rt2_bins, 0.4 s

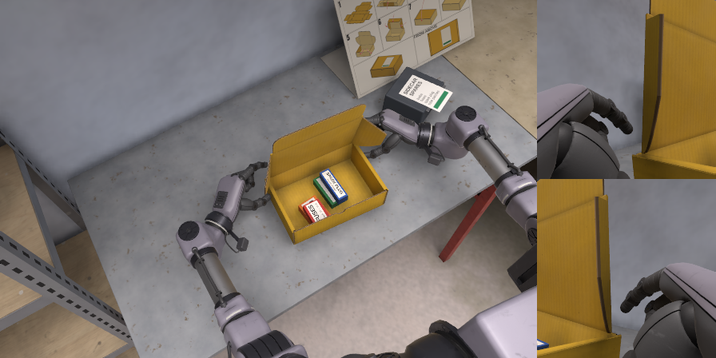R 595 -80 72, 24 81 -54, 69 25 68, 41, tips 22 10 125, 24 90 125, 5 43 74, -11 40 66, -27 38 59. L 591 182 71, 28 -80 -54, -70 22 -68, 41, tips 22 -11 125, 24 -89 126, 5 -44 74, -11 -40 66, -27 -38 59. Base. Camera 52 306 1028, 49 -13 -86, -38 -92 -8

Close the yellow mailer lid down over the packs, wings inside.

0 128 127 129 128 128 128 127 122 121 127 128 128 128 128 128 128 128 128 128 128 128 128 128 129 129 127 129 127 129 122 135 128 128 128 128 128 128 128 128 128 128 128 128 128 128 128 128
